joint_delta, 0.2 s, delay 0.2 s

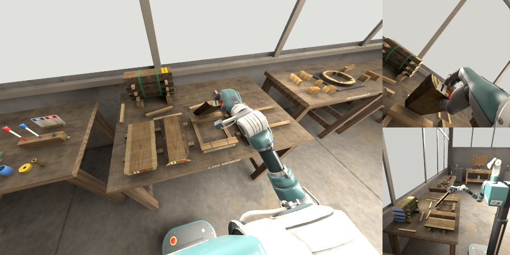R joints 1 37 7 130 18 -49 24, 553 -269 267, 69 1 -72, 72 1 69, 20, tips 17 22 124, 24 57 124, 6 56 124, -10 43 56, -22 41 51. Torso joints 732. Base. Head -15 50. Camera 128 -25 649, 62 -16 -77, -26 -97 0

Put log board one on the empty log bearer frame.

R294365559493394850455485t503536487i497485493m499480487r500499500l501499501 B500500500 E500500
